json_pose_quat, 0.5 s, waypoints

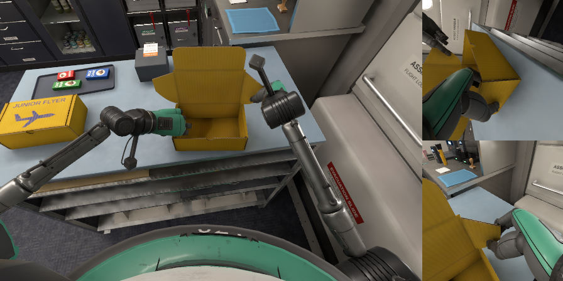R 511 -95 126, 46 44 -77, 70 -72 0, 0, tips 15 42 123, 23 52 124, 7 55 126, -10 43 56, -22 42 51. L 451 138 33, 59 5 -80, -5 100 3, 4, tips 13 -37 123, 23 -56 123, 5 -55 123, -10 -43 54, -22 -42 51. Base. Head 4 56. Camera 77 4 557, 54 4 -84, 7 -100 0
{"right": {"position": [0.511, -0.095, 0.126], "rotation": [0.127, -0.871, -0.353, -0.316], "gripper": 0.000, "thumb": [0.015, 0.042, 0.123], "index": [0.023, 0.052, 0.124], "middle": [0.007, 0.055, 0.126], "ring": [-0.010, 0.043, 0.056], "little": [-0.022, 0.042, 0.051]}, "left": {"position": [0.451, 0.138, 0.033], "rotation": [0.312, -0.019, 0.950, 0.021], "gripper": 0.004, "thumb": [0.013, -0.037, 0.123], "index": [0.023, -0.056, 0.123], "middle": [0.005, -0.055, 0.123], "ring": [-0.010, -0.043, 0.054], "little": [-0.022, -0.042, 0.051]}, "base": [0.000, 0.000, 0.000], "head": [0.067, 0.977]}

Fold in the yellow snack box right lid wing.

{"right": {"position": [0.494, -0.074, 0.122], "rotation": [0.102, -0.895, -0.289, -0.323], "gripper": 0.001, "thumb": [0.014, 0.040, 0.123], "index": [0.023, 0.053, 0.125], "middle": [0.008, 0.056, 0.126], "little": [-0.021, 0.040, 0.052]}, "left": {"position": [0.452, 0.140, 0.015], "rotation": [0.301, -0.018, 0.953, 0.020], "gripper": 0.000, "thumb": [0.018, -0.062, 0.112], "index": [0.022, -0.051, 0.120], "middle": [0.005, -0.047, 0.119], "ring": [-0.010, -0.043, 0.056], "little": [-0.022, -0.042, 0.052]}}
